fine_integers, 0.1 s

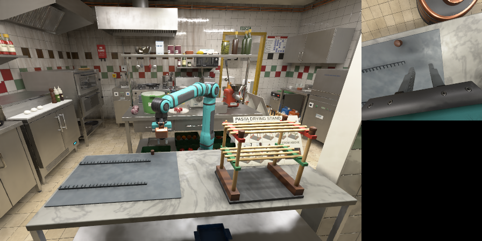R 298 -480 133, 1 1 -100, 33 94 1, 35. Base. Camera 1146 -753 589, -85 40 -34, 42 91 0
29774,-47998,13282,5233,30846,129,3538,0,0,0

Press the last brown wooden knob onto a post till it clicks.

24197,-50617,9283,5238,30944,-6,3538,-2,1,0
